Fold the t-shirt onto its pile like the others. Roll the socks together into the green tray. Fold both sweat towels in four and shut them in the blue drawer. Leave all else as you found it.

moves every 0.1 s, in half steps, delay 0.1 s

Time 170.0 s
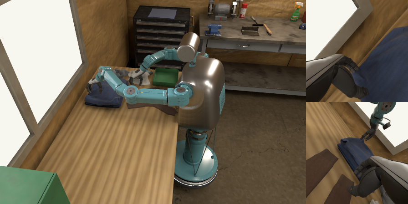C540 R469766621500600502401501487037t515521624i521573625m504573625e534731683 L394762593499600497598500478059t515490624i521416625m504416625e468724535

R496518507 L488518508504494499500
R495516506500502500500 L490524501
R495514504 L494528500
R496510501500500500500 L495524497
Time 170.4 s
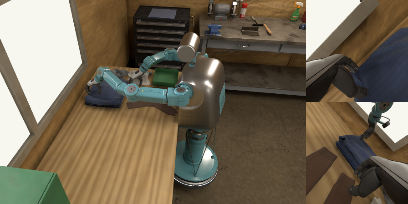C540 R468770623501600500401501490038t515521624i521573625m504573625e535734683 L392766594501600500599499484059t515490624i521416625m504416625e468725540

R496508501e501496502 L498516499
R499504502 L498506501
hold
hold
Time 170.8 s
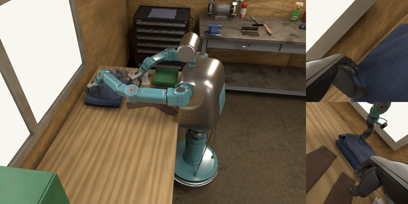C540 R467771623501600500401501490038t515521624i521573625m504573625e536733683 L391769594501600500599499484059t515490624i521416625m504416625e469726541

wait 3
L499500498
L499502496
L499504496
L498506494
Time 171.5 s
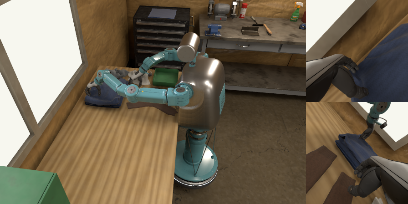C540 R467771623501600500401501490038t515521624i521573625m504573625e536733683 L391769594500600500599499484059t515490624i521416625m504416625e469726540

L498508492
L497510490
L498510492
L500510492
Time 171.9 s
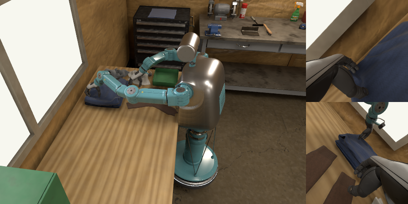C540 R467771623501600500401501490038t515521624i521573625m504573625e536733683 L391771592500600500599499484059t515490624i521416625m504416625e469727539

L500508492
L498508492
L498508492
L498510492
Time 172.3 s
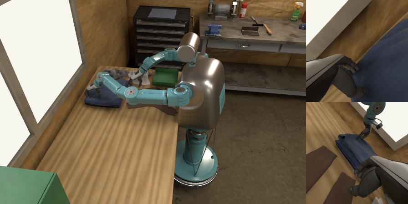C540 R467771623501600500401501490038t515521624i521573625m504573625e536733683 L390772591500600500599499484059t515490624i521416625m504416625e468728538

L498510492
L498510494
L500512494
L500512492
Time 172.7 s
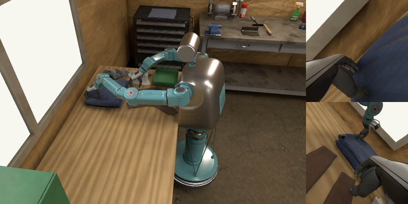C540 R467771623501600500401501490038t515521624i521573625m504573625e536733683 L390774589500600500599500484059t515490624i521416625m504416625e468729537

L500512492m500499500
L500500500500500500500
Li499499500
hold
